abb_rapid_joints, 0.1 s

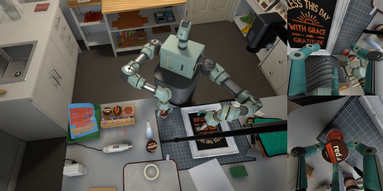R joints 101 4 -103 105 -109 90 -160, 396 58 100, 0 0 -100, 62 78 0, 63, tips 0 -38 145, 35 20 146, -34 21 145. L joints 70 70 -44 110 -116 129 -10, 399 341 219, 0 -38 -93, 99 -12 5, 89, tips 0 52 147, 46 -26 147, -45 -26 147. Torso joints 264. Base. Camera 945 308 1280, -43 -33 -84, -52 85 -7
T_ROB_R: MoveAbsJ [101.4,4.4,-103.1,104.8,-108.6,90.0,-159.8], vmax, fine, tool0;
T_ROB_R: g_MoveTo 63.3;
T_ROB_R: Set_thumb [0.0,-38.3,145.1];
T_ROB_R: Set_index [35.0,20.3,145.6];
T_ROB_R: Set_middle [-34.0,21.5,145.4];
T_ROB_L: MoveAbsJ [70.0,70.3,-43.9,110.0,-116.1,129.4,-10.4], vmax, fine, tool0;
T_ROB_L: g_MoveTo 88.8;
T_ROB_L: Set_thumb [0.0,52.5,147.0];
T_ROB_L: Set_index [45.5,-25.9,147.0];
T_ROB_L: Set_middle [-45.4,-26.3,147.1];
Set_torso [263.8];
Set_base [0.0,0.0,0.0];

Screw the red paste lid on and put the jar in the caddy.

T_ROB_R: MoveAbsJ [101.5,4.3,-103.1,104.7,-108.5,90.0,-159.8], vmax, fine, tool0;
T_ROB_R: g_MoveTo 48.7;
T_ROB_R: Set_thumb [0.0,-7.2,133.1];
T_ROB_R: Set_index [-5.1,-2.5,124.5];
T_ROB_R: Set_middle [5.2,-2.4,125.0];
T_ROB_L: g_MoveTo 89.3;
T_ROB_L: Set_thumb [0.0,52.7,147.0];
T_ROB_L: Set_index [45.8,-26.0,147.0];
T_ROB_L: Set_middle [-45.6,-26.5,147.1];
Set_base [-0.1,0.0,0.0];
